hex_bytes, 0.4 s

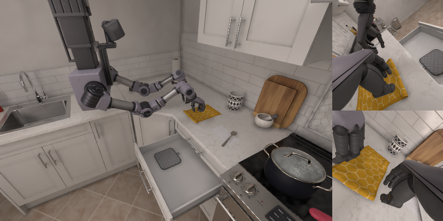R 214 642 1013, 0 100 0, 89 0 45, 24, tips 15 28 124, 22 66 125, 5 67 125, -13 67 122, -32 68 110. L 143 642 1152, 0 100 0, -47 0 88, 25, tips 15 -27 124, 22 -66 125, 5 -66 126, -13 -67 122, -32 -67 109. Base. Camera 1052, -1 53 85, 100 3 0

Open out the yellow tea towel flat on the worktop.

80280292E800800800C008008008008008008008008008008008008008008008007FC803932800800800BF1800800800800800800800800800800800800800800800800800800
